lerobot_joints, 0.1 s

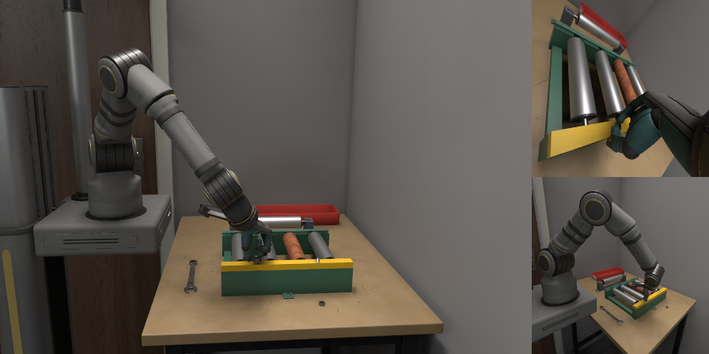R joints 70 38 30 110 34 37 -114, 411 -188 79, 2 0 -100, 76 65 1, 3, tips 16 27 91, 15 48 93, 5 38 52. Torso joints 579. Base. Camera 343 -1092 465, 9 97 -21, 100 -9 1
{"j1.pos": 69.7, "j2.pos": 38.2, "j3.pos": 29.5, "j4.pos": 110.1, "j5.pos": 34.0, "j6.pos": 37.5, "j7.pos": -114.1, "grip.pos": 4, "thumb_x.pos": 15.7, "thumb_y.pos": 26.7, "thumb_z.pos": 90.5, "index_x.pos": 15.4, "index_y.pos": 47.5, "index_z.pos": 92.5, "middle_x.pos": 5.3, "middle_y.pos": 37.8, "middle_z.pos": 52.3, "t1.pos": 579.5, "forward.pos": 0.0, "left.pos": 0.0, "turn_left.pos": 0.0}

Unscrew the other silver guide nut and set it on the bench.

{"j1.pos": 61.4, "j2.pos": 48.1, "j3.pos": 27.2, "j4.pos": 90.9, "j5.pos": 13.9, "j6.pos": 63.0, "j7.pos": -125.3, "grip.pos": 0, "thumb_x.pos": 16.7, "thumb_y.pos": 44.2, "thumb_z.pos": 81.2, "index_x.pos": 19.2, "index_y.pos": 30.5, "index_z.pos": 80.0, "middle_x.pos": 5.3, "middle_y.pos": 37.8, "middle_z.pos": 52.3, "t1.pos": 579.6, "forward.pos": 0.1, "left.pos": 0.0, "turn_left.pos": 0.0}
